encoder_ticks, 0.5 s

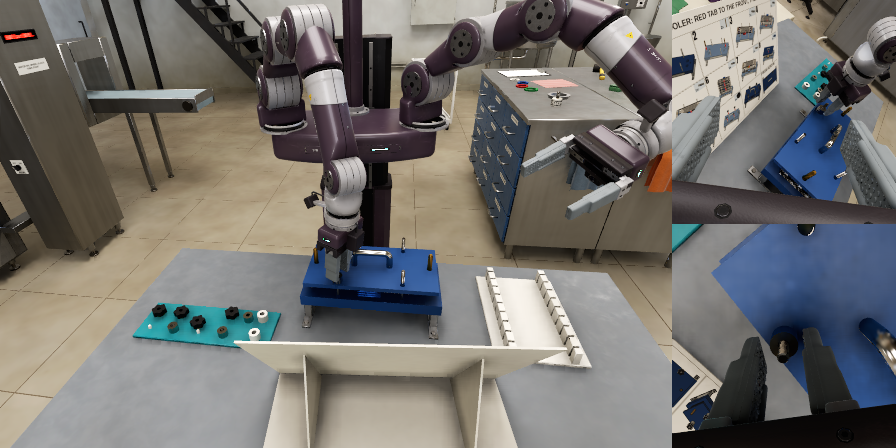R joints -26 43 26 82 -7 34 -28, 439 -23 146, -5 -10 -99, -86 51 -1, 30. L joints 41 52 6 69 -123 -92 -115, 513 329 372, 27 -88 -40, -87 -40 29, 94. Torso joints 848. Base. Camera 1075 39 651, -85 -8 -52, -7 100 -4
1755,2542,2342,2985,1964,2430,1735,30,2509,2640,2121,2836,650,996,737,94,848,0,0,2048

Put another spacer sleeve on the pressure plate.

1924,2464,2326,3025,1987,2489,1776,30,2509,2641,2120,2835,650,996,738,94,848,0,0,2048
